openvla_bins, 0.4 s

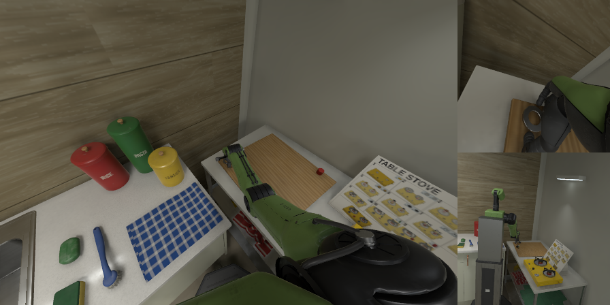R -13 53 925, 0 67 74, -23 -72 65, 35, tips 15 12 111, 15 81 112, 7 44 74, -10 40 66. Base. Head -18 48. Camera 1585, 0 -67 -74

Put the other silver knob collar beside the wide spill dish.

128 129 128 128 128 128 75 129 132 125 129 124 125 128 128 128 128 128 128 128 128 128 128 128
